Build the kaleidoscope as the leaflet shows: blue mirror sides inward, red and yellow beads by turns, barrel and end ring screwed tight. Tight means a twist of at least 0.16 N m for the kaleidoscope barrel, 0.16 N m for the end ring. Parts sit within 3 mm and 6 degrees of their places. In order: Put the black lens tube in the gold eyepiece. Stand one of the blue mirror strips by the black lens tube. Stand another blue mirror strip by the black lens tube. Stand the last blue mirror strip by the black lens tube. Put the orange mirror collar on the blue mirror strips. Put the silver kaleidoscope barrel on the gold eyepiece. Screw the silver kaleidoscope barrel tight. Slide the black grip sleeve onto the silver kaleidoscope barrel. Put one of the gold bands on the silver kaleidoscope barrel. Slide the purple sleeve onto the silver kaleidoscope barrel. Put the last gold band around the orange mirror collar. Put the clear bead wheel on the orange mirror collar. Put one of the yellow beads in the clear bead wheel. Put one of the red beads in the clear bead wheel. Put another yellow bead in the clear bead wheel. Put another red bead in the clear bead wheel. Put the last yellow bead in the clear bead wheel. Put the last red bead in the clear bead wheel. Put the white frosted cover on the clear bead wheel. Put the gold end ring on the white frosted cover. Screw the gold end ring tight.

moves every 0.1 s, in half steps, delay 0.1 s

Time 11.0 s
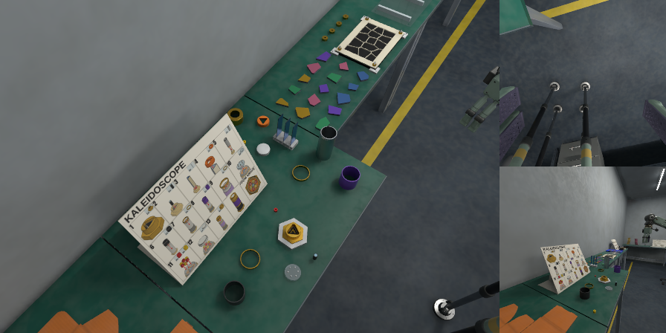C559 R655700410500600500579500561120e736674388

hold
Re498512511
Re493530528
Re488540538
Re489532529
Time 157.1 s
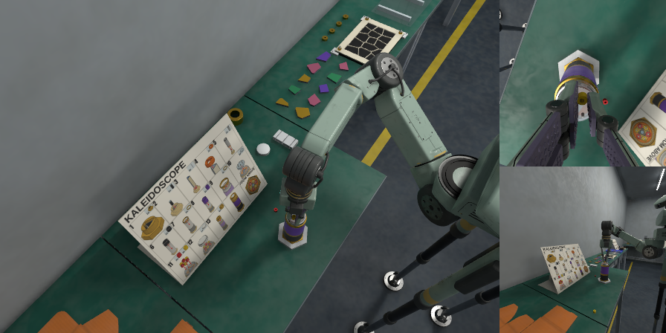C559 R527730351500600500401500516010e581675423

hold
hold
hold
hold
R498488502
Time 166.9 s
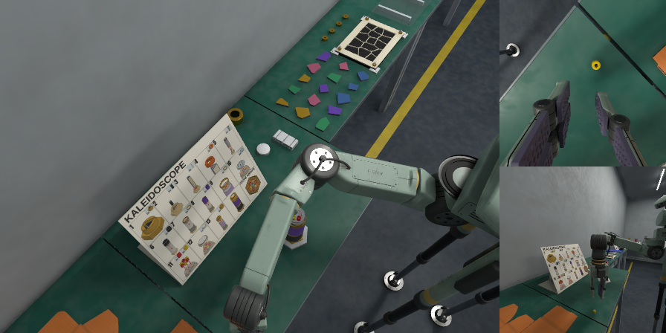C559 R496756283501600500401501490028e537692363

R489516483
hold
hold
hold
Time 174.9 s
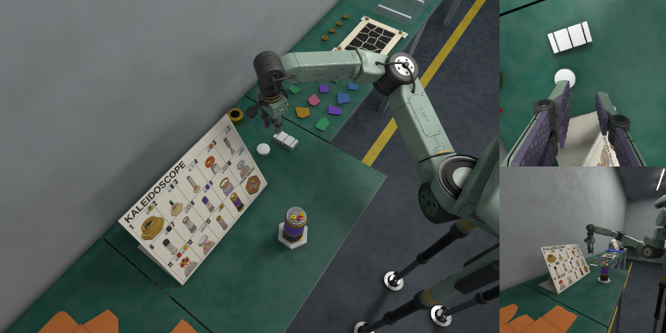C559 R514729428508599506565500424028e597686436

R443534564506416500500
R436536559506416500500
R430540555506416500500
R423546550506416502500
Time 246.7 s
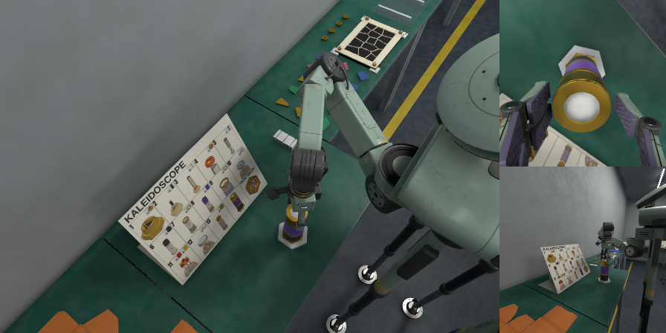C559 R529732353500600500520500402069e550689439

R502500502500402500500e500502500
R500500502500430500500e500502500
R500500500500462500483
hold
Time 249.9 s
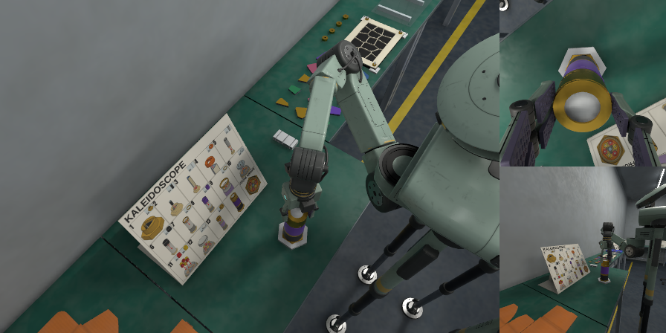C559 R529732353500600500406500467060e558678438

R498500500500500500500
hold
R500500500
hold
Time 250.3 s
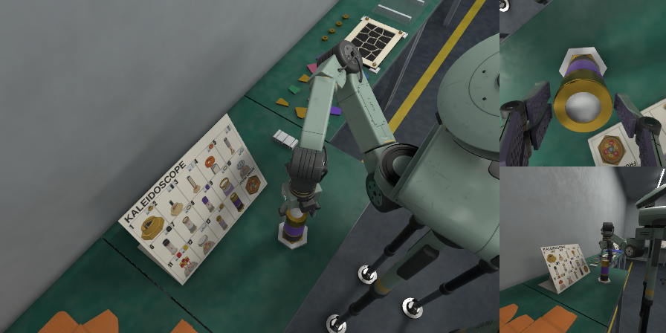C559 R529732353500600500405500468069e558678438

hold
R500486500
R502470500500500500540
R508452495500500500540e502486494
R513440489500500500540e499480488
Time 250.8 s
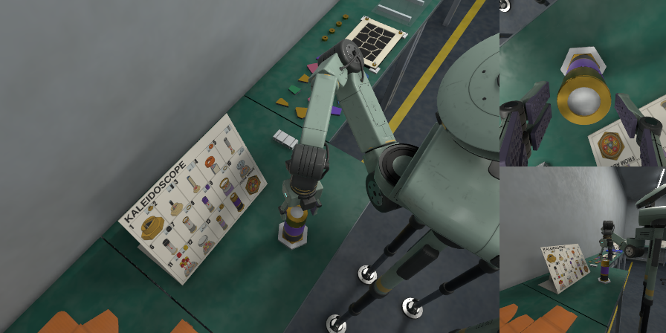C559 R530728353500600500405500468073e559677438

R525432480500500500540e499468480
R534434472500500500536e498460476
R532448474
R523466482
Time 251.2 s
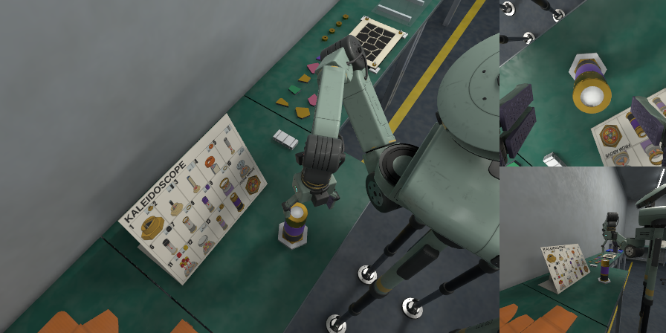C559 R535714348499600500405499468105e559671435

R510486493
R502496498500500498500
R500500500
hold
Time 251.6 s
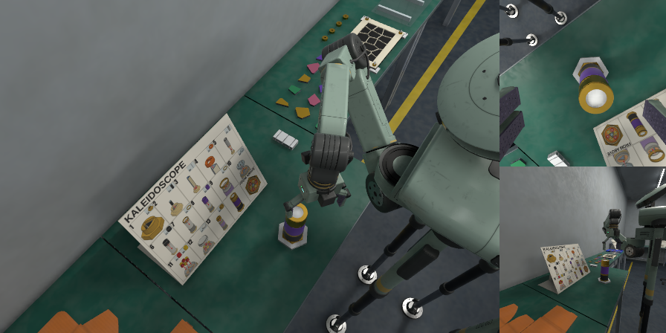C559 R537711347500600500405500468120e559668433

hold
hold
hold
hold
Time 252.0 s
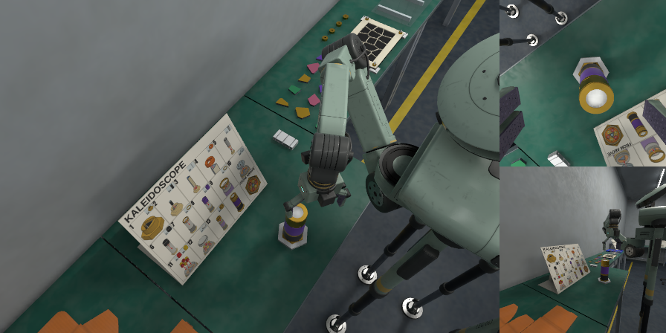C559 R537711347500600500405500468120e559668433

hold
hold
hold
hold
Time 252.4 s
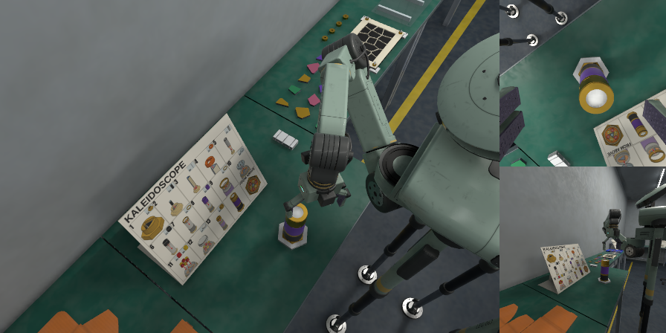C559 R537711347500600500405500468120e559668433

done
